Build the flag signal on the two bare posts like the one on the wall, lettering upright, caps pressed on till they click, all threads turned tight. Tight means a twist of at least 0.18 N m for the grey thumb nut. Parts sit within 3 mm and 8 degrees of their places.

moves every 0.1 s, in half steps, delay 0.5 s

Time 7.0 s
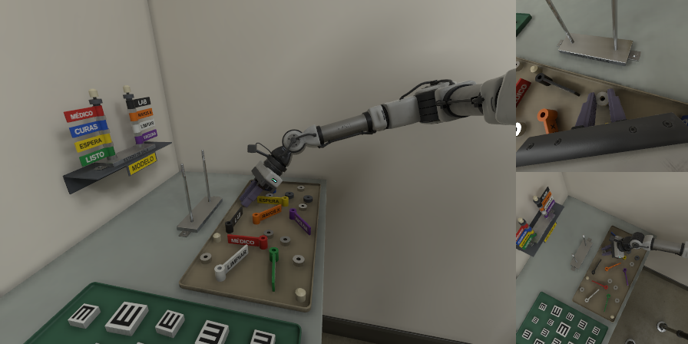C523 R486595414431570482476501597021e611529408

R500416502
R496406501500504500500
R487404503500510500500
R466402507500524500500
R446404513500540500500
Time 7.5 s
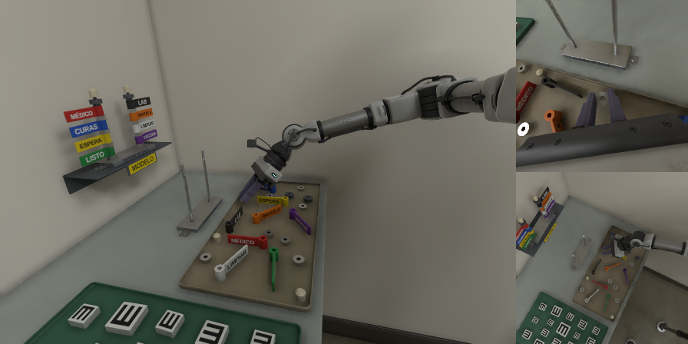C523 R486589414431570482476501597021e611526409

R431410516502550500500
R427418516500554500500
R423428517500556500500e407410477
R421442518500560500500e412478492
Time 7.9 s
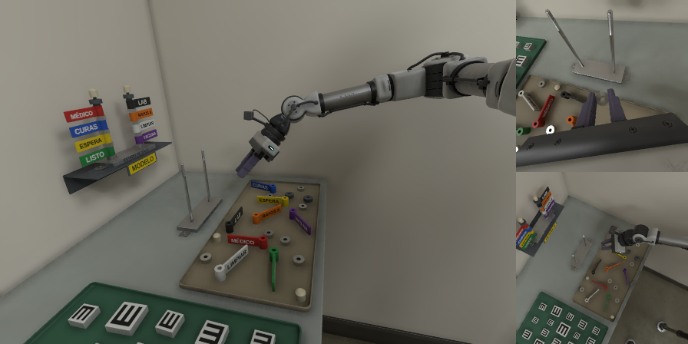C523 R484569415430570486481501598021e612514409

R439474516500548502500e433526507
R470512508500526502500e465542511
R493530505
R500524502
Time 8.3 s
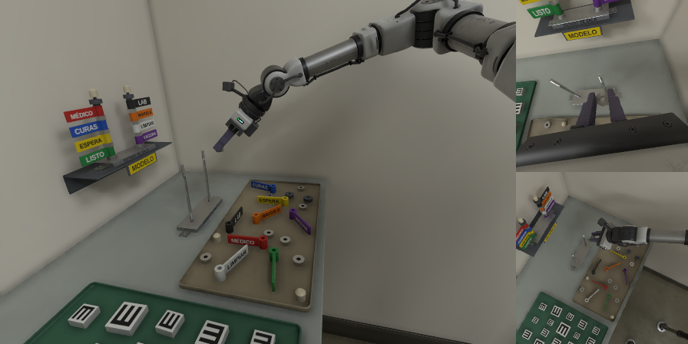C523 R470551418431571511517502598021e598485406

R502512500
hold
hold
hold
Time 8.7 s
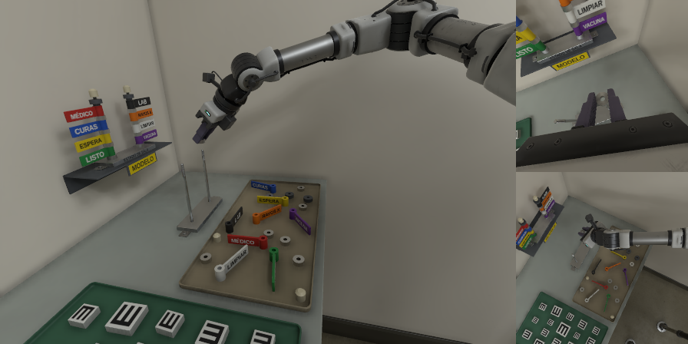C523 R459548420436571529543502590021e584486406

hold
hold
R498502500
R498504500
R498506500
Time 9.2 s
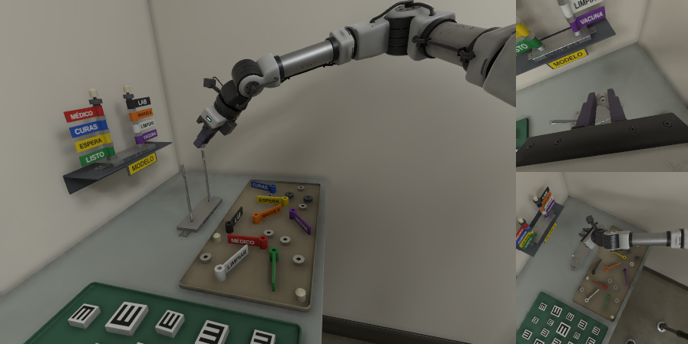C523 R460551420436571529543502590021e584488407

R500510500
R500512500
R500512500
R500512500
R500500500500500500500
hold
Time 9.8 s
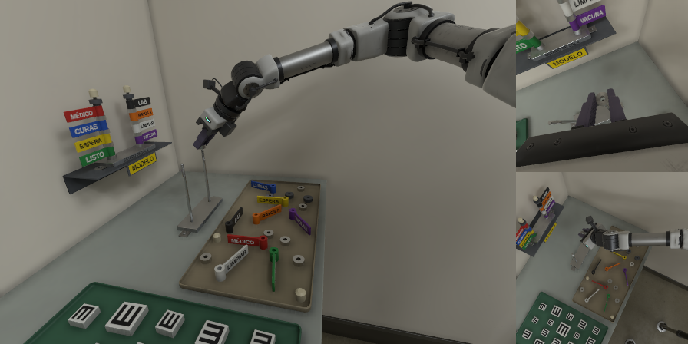C523 R459552420436571529543502590021e584489407

hold
hold
hold
hold
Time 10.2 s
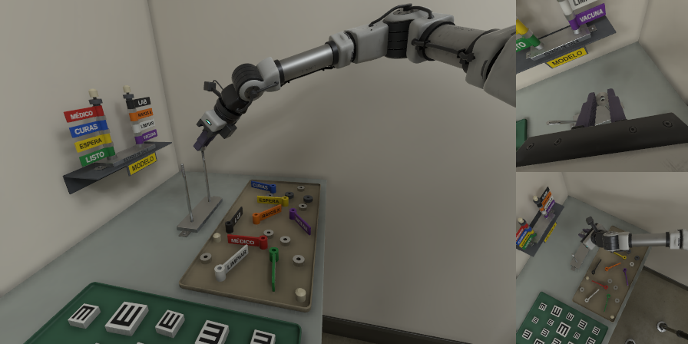C523 R459552420436571529543502590021e583490407

R504502501
R508502500
R502504500
R495504503
R498504500500500498500
R503502496
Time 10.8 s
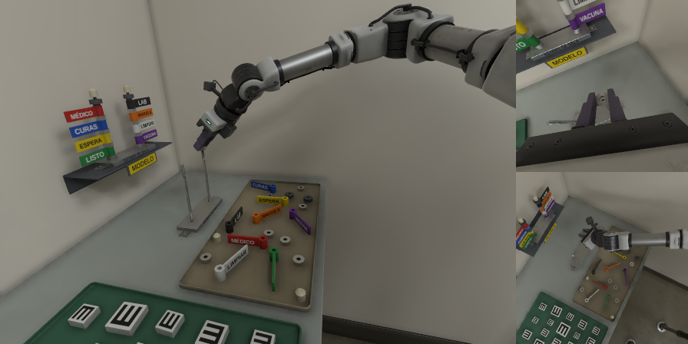C523 R459552420436571529543502590021e584490407

R502502498
R500500502
hold
hold
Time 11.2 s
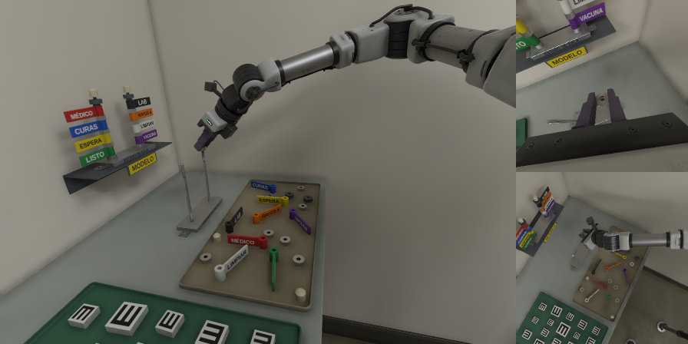C523 R460553420436571529543502590021e584490407

R500502502
R500506502
R500510500
R500512500
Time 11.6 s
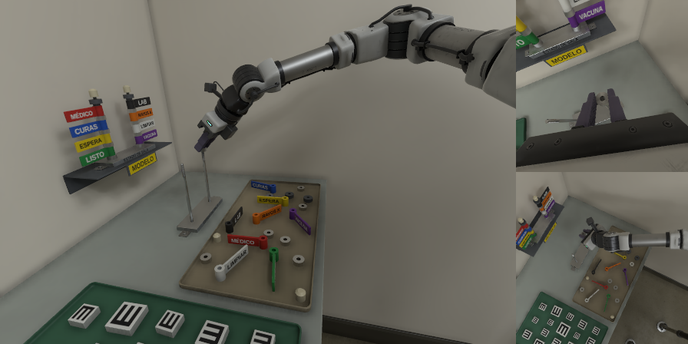C523 R460553420436571529543502590021e584490407

R500512500
R500512502
R500512502
R500512502
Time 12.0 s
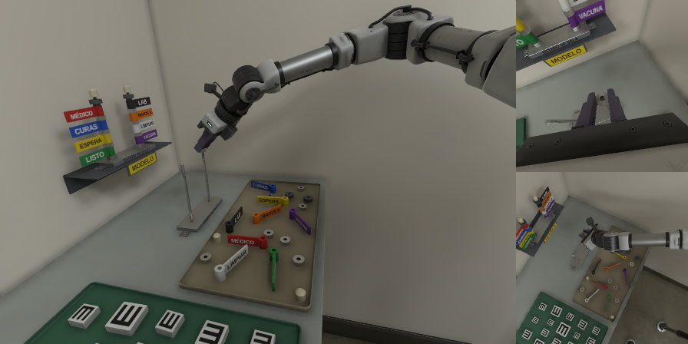C523 R460554420436571529543502590021e584491407

R500512502
R500512502
R500512502
R500514502
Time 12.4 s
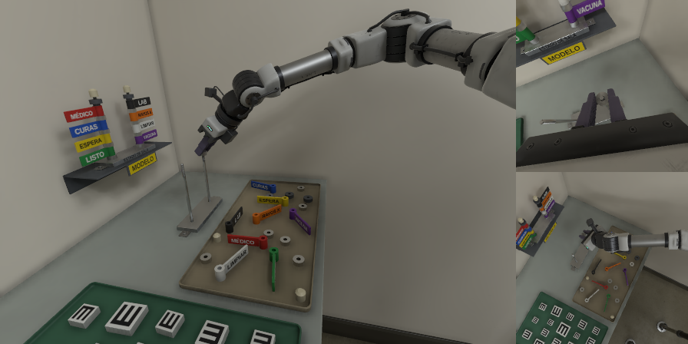C523 R460556420436571529543502590021e583492407

R500512500
R500508498
R500506498
R502504500
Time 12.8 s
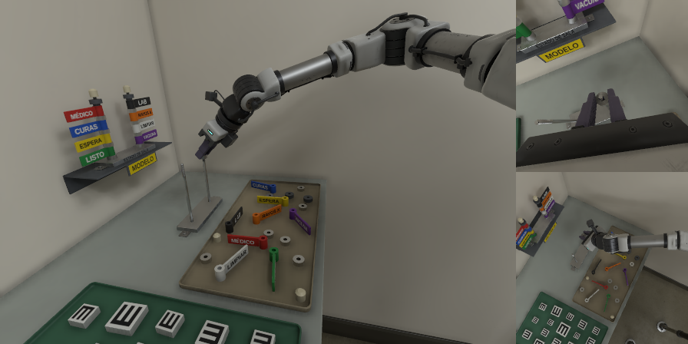C523 R460559420436571529543502590021e583494408

R503504505
R501504504
R496504501
R500502502
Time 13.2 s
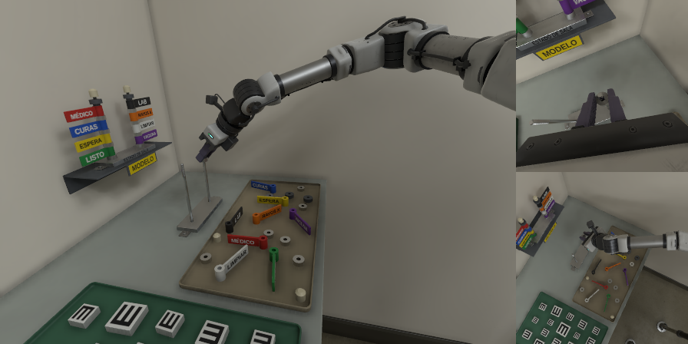C523 R460561420436571529543502590021e583495408

hold
hold
hold
hold
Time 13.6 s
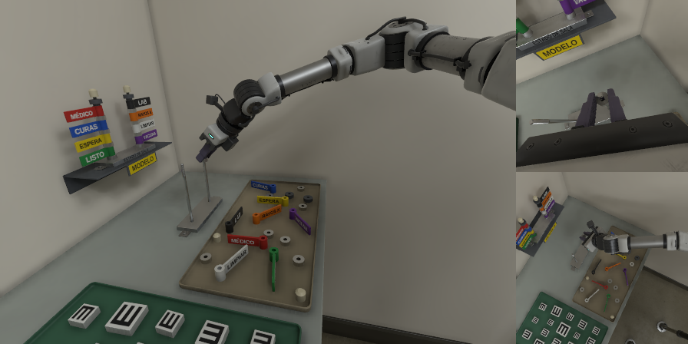C523 R460561420436571529543502590021e583495408

hold
R498504498
R499504496
R500504498
R504504503
R498500502
R494500499
R496502497
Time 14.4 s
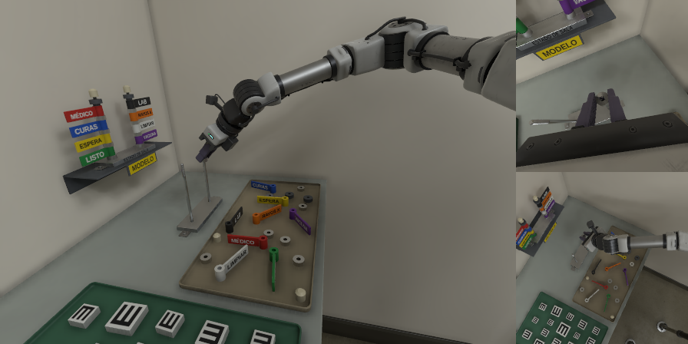C523 R460561420436571529543502590021e583495408

R500502500
hold
hold
hold
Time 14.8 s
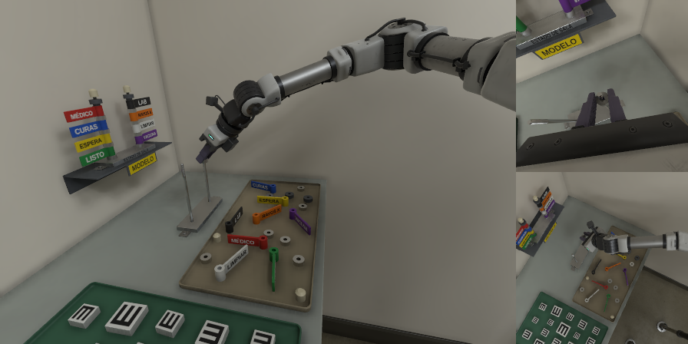C523 R460562420436571529543502590021e583496408

R500514500
R502530502
R502548502
R500556502
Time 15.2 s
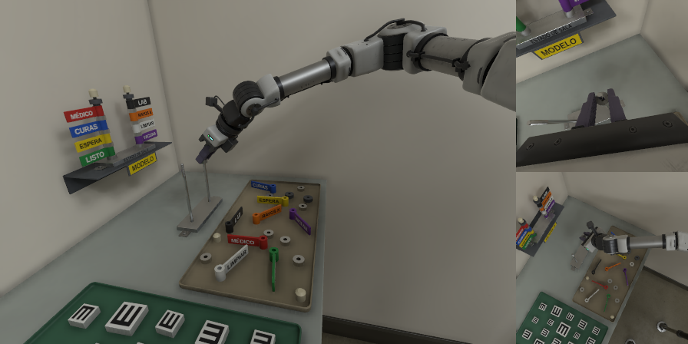C523 R459562420436571529543502590021e583496408

R500562502e491540504
R500564502e495538503
R500564500e493542503
R502562500e498542502
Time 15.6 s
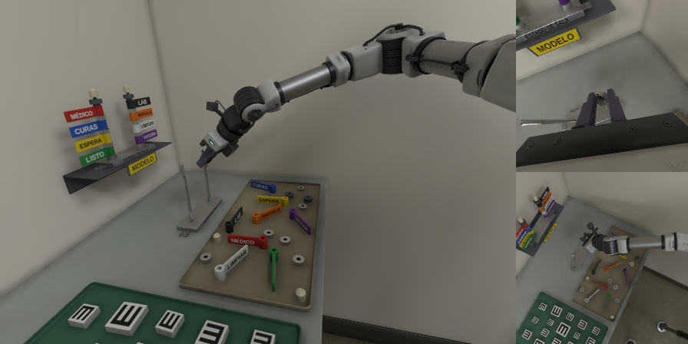C523 R460566420436571529543502590021e583498409

R502556500
R502552500
R500538500
R500524500
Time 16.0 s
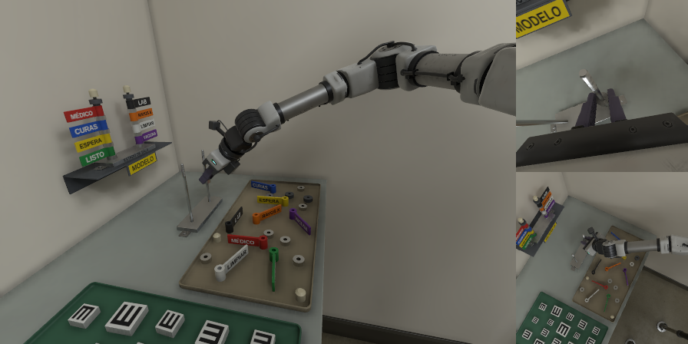C523 R459579420436571529543502590021e581507410

R500514500
R502508500500500500511
hold
hold
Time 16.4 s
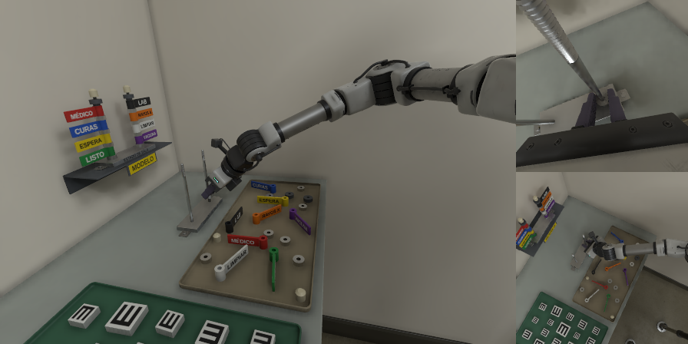C523 R459591420436571529543502590021e580516410

R500500500
hold
hold
hold
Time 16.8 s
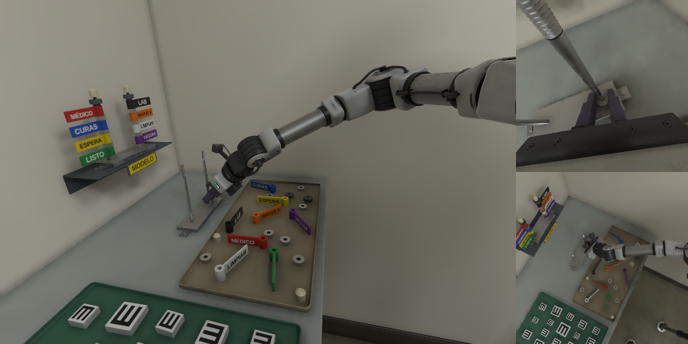C523 R459594420436571529543502590021e580519410

R511488494
R530476486498504498500
R557462473495510493500e540462506
R580458461492518488486
R598464453488530481500e539442500
R609478445481540474500e529440498
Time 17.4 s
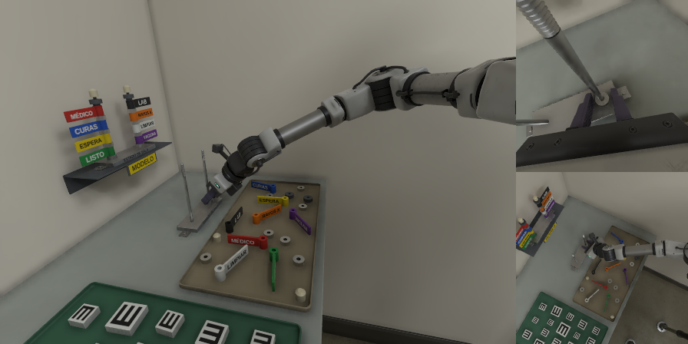C523 R460594420436571529543502590032e581518410

R616482442476544470500
R618482443473546472500
R620484441471546474500
R618486443470546475500
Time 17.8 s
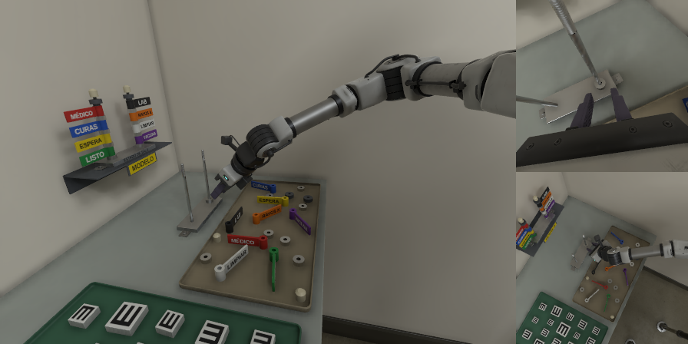C523 R471586414442575531550502587032e588512411

R614492444470544479500
R600500449471540484500
R566516467480526490500
R530532484489512494500
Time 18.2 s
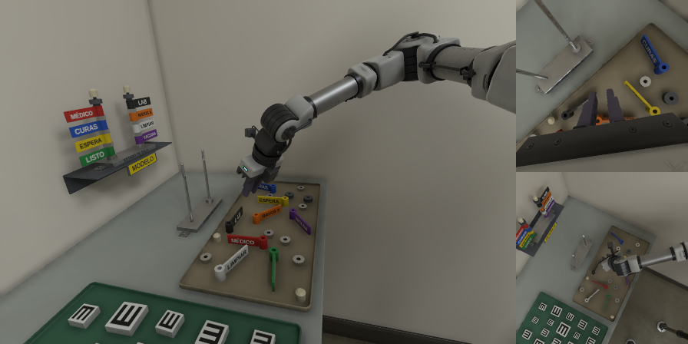C523 R495582402468589532574503567018e595502410

R509532494496506497500
R502520500
R500508500500500500500
hold
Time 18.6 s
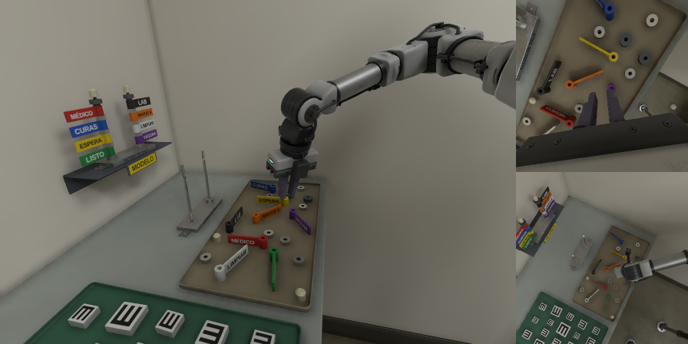C523 R519580391490598518592502540018e607499409

hold
R500514498
R502528498
R502534498498498500500
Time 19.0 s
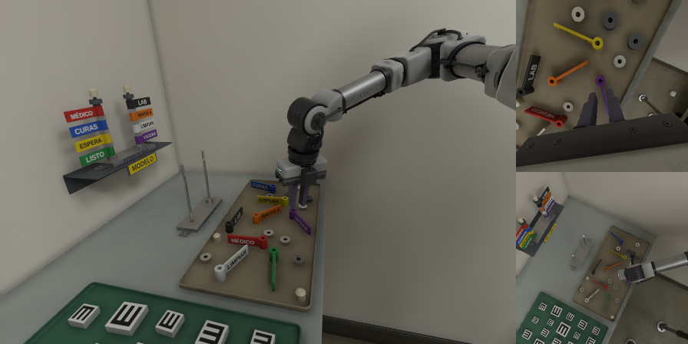C523 R523586389493599515594501534018e608502409

R500532500
R500524500
R500516500
hold
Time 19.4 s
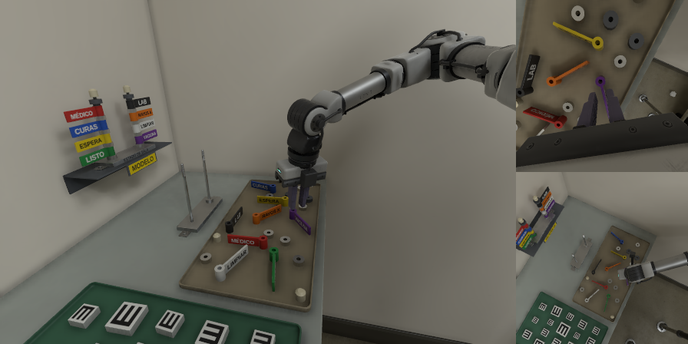C523 R523588389493599515594501535018e607504409

hold
hold
R500500500500500500482
hold
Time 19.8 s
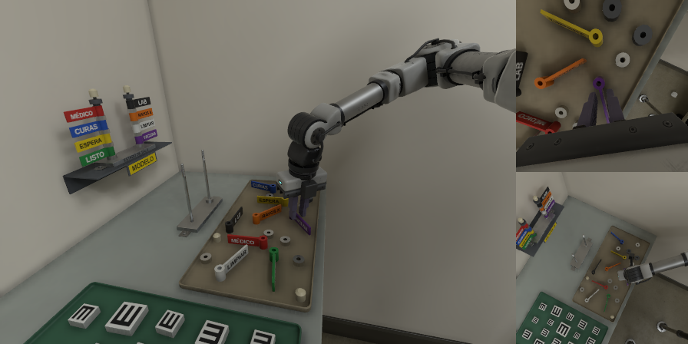C523 R523593389493599514593501535018e607507410

hold
hold
hold
hold
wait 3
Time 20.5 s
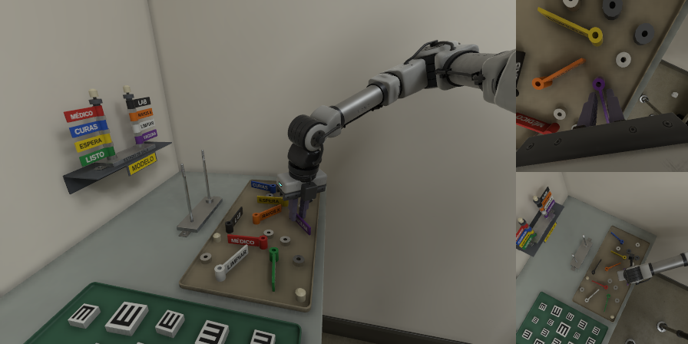C523 R523594389493599514593502535018e607507410

hold
R500482500
R498460502502496500500
R486432509502482500500
R471416521500464500500
R448416534498436498500
R429426547500412500500
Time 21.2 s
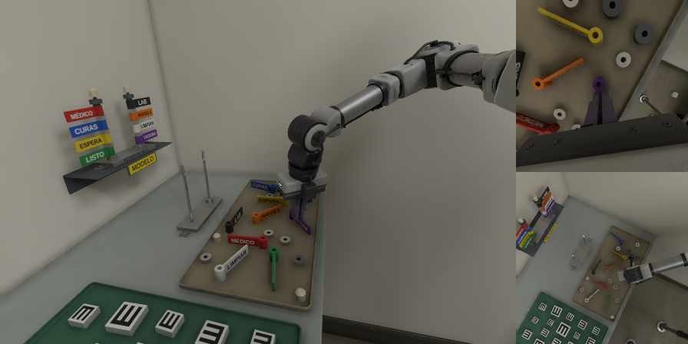C523 R523594388493599514593502535004e607507410

R418434552500400500500
R417438554500398500500
R417440554500396500500
R417440554500396502500
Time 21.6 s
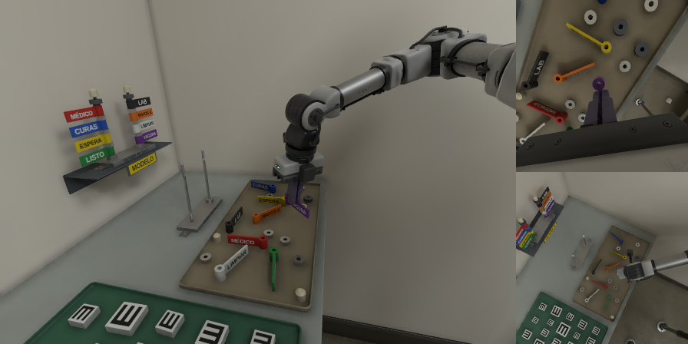C523 R520581391491599514588501548004e608499409

R417440554500396502500
R417442554502396500500
R417444554502396500500
R418450552502398500500
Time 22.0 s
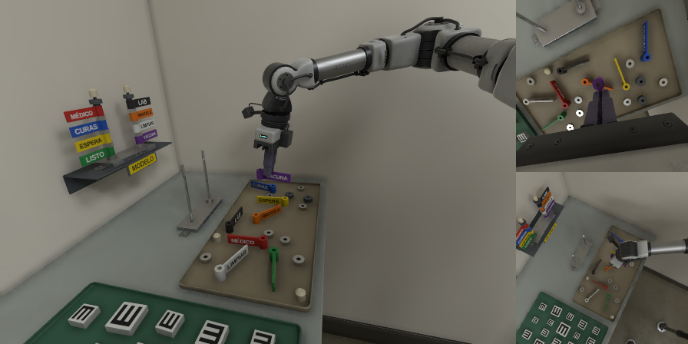C523 R504566402484599504536502593004e601497409

R420468543502406500500
R424486533502418500500
R440504524502436500500
R460520516502458500500
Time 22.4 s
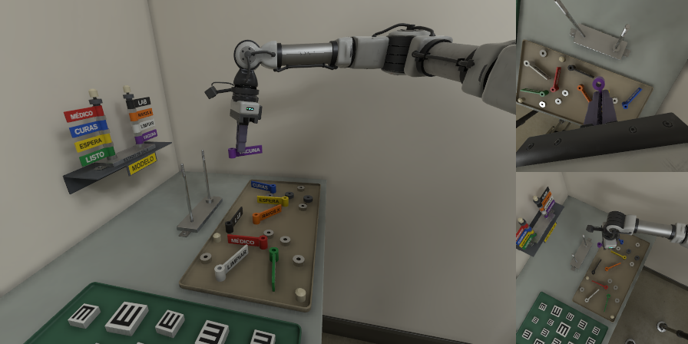C523 R486553414484598491461502592004e583499409

R480526510502478500500
R491520504502492500500
R497512504
hold
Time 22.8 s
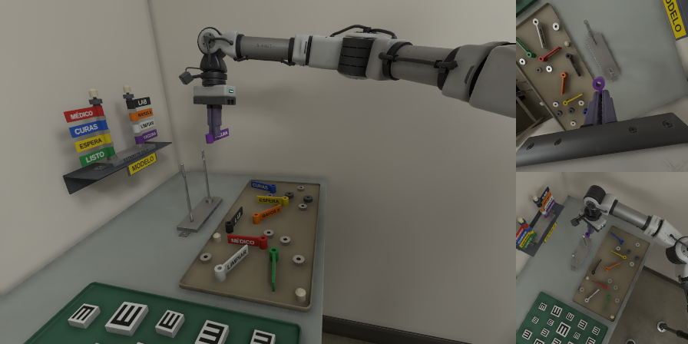C523 R468545423492598483411501545004e555500401

hold
hold
hold
hold
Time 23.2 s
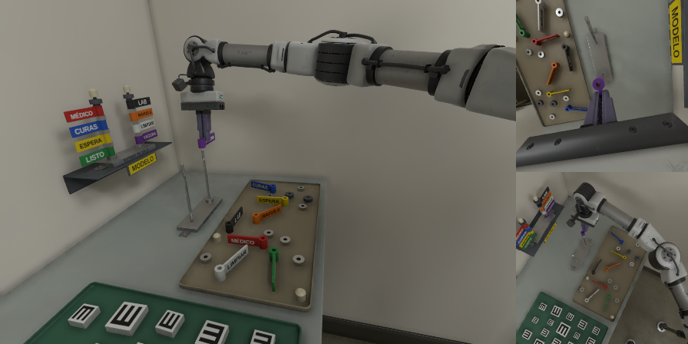C523 R462550425495598482403500526004e544503395

hold
R500502500
R500506500
R500510502
R500512502
R500510500
R500510500
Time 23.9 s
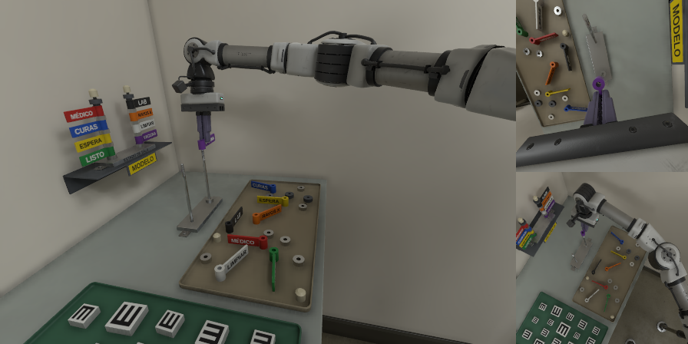C523 R462550425495598483404500526004e544503395

R500510500
R500510500
R500510500
R500510500
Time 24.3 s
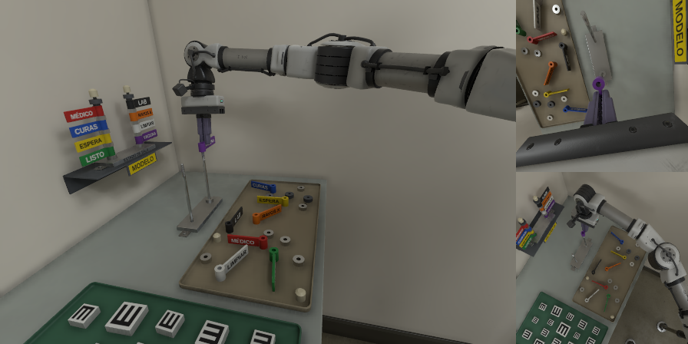C523 R462552425495598483404500526004e544504395

R500510500
R500512500
R500512500
R500510500
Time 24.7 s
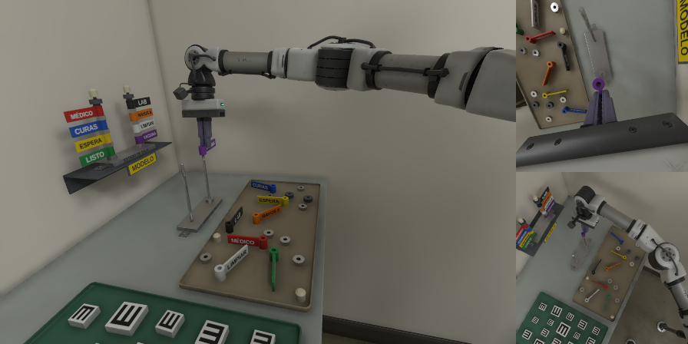C523 R462555425495598483404500526004e545505395

R500510500
R500510500
R500510500
R502508498
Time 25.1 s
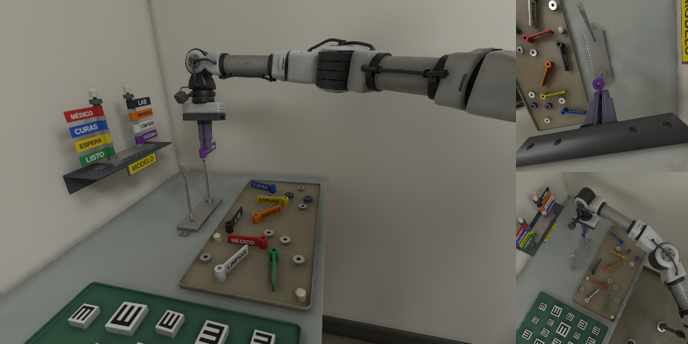C523 R462557425495598483404500526004e545506396

R505504497
R502504502
R500500500500500500500
hold
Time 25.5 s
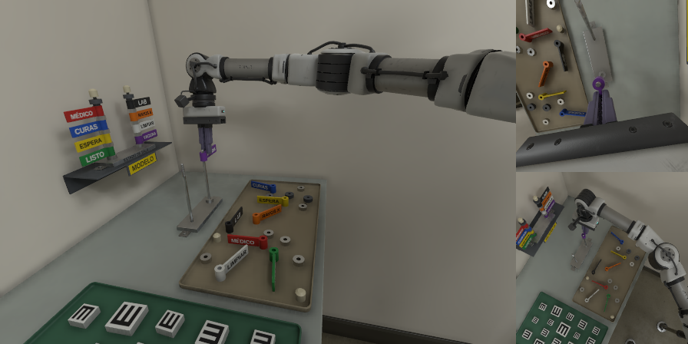C523 R462559425495598483404500526004e545507396

hold
R500500500
hold
hold
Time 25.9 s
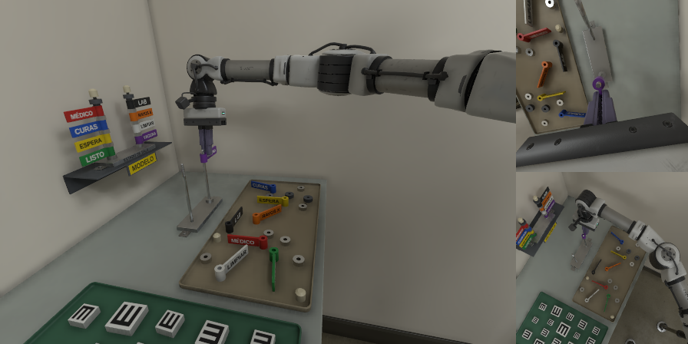C523 R462560425495598483404499527004e546508396

R498504502500498498500
R495504503
R498504498
R505502495
R502502500
R499502504
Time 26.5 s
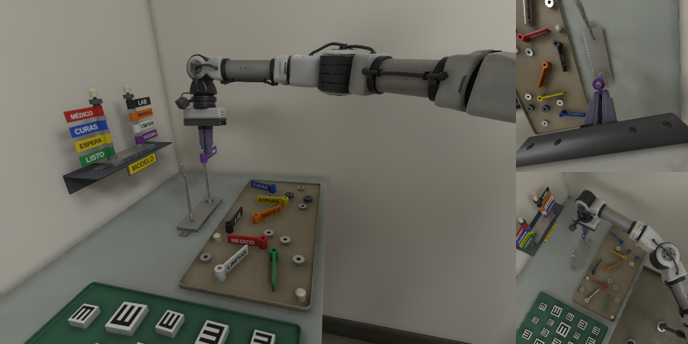C523 R462560425494598483404499527004e546508397

hold
R500502498
hold
hold
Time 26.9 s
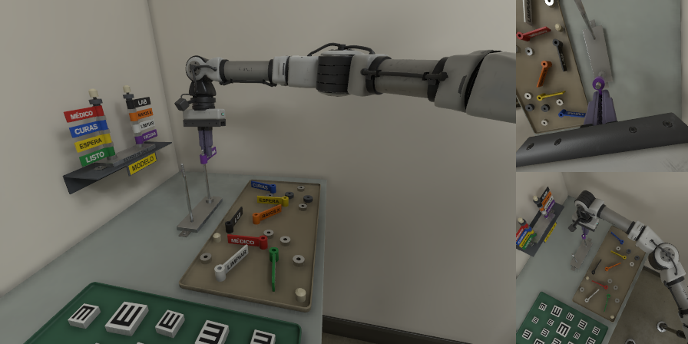C523 R462561425495599484404499526004e546508396

hold
R500516502
R500536502
R500554502
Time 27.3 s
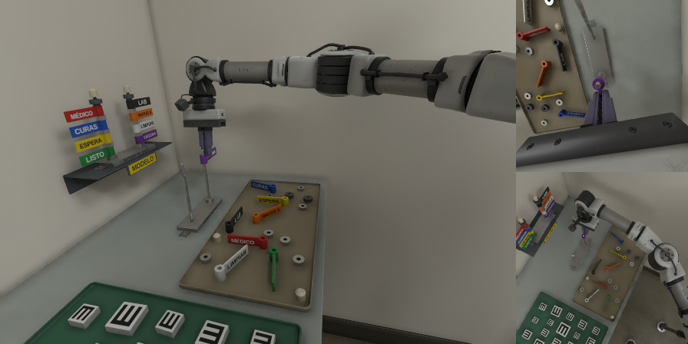C523 R462561425495598483403500526004e545508396

R500562502
R500568502
R500570500
R500568500
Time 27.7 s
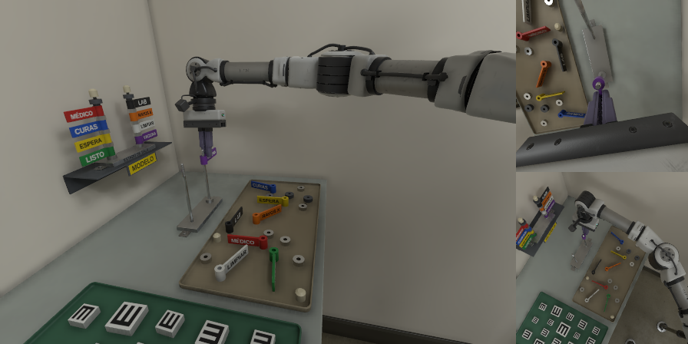C523 R462562425495598483403500526004e546509396

R500560500
R500546500
R500530500
R500518500
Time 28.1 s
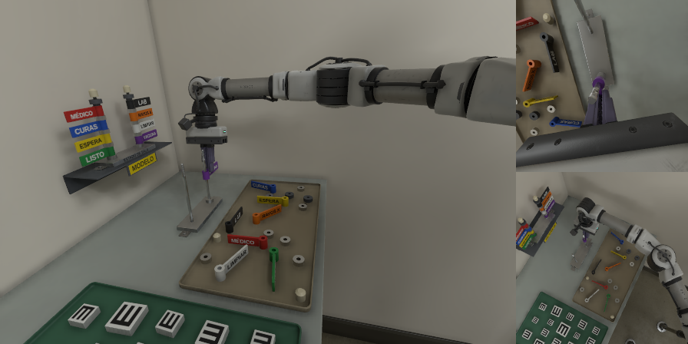C523 R462575425495598483403500526004e545515396

R500510500500500500511
hold
R500506500500500500500
hold
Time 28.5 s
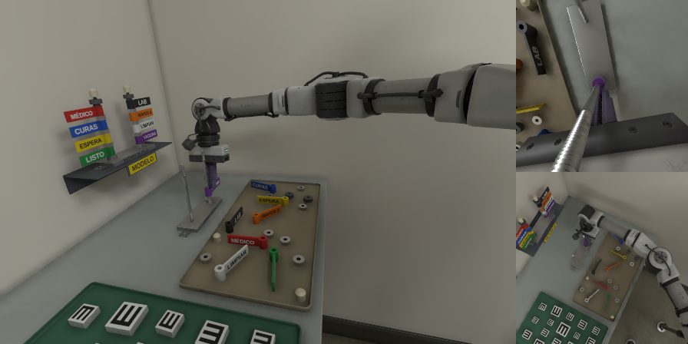C523 R462588425495598483403500526004e545522396

hold
R500498500
hold
hold
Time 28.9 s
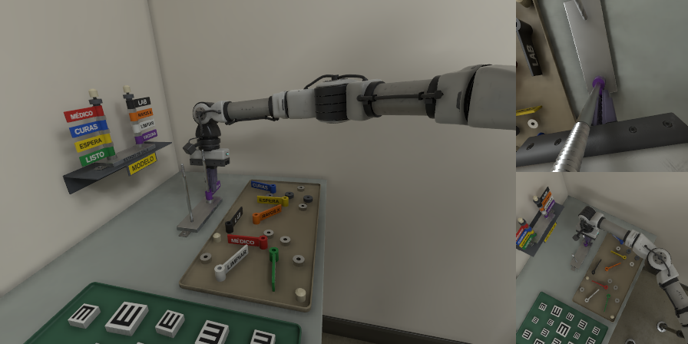C523 R462590425495598483403500526008e545523395

R503488513
R510474529
R526458542
R543446548500500500523
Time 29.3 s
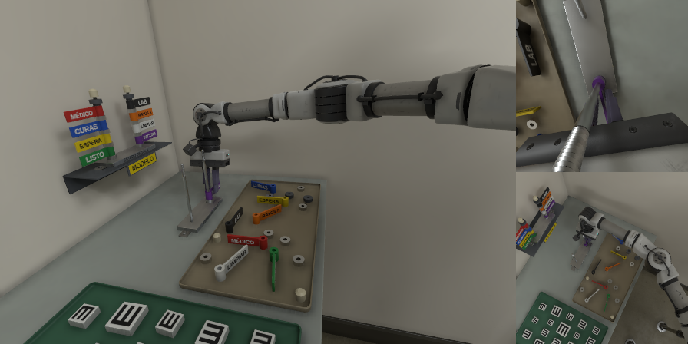C523 R462591425495598483403500526015e545523395

R565450530
R584464501
R599474478498498500500
R609478459496496501500
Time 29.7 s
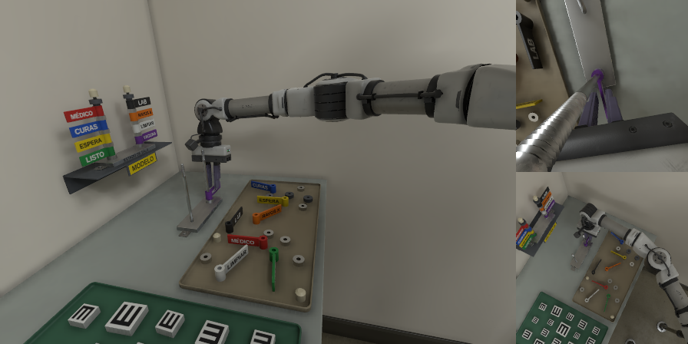C523 R463587429495598483403500526015e544522395

R598486432491488502500
R571498402485478501500
R543508380482470500500
R528514373477468501500
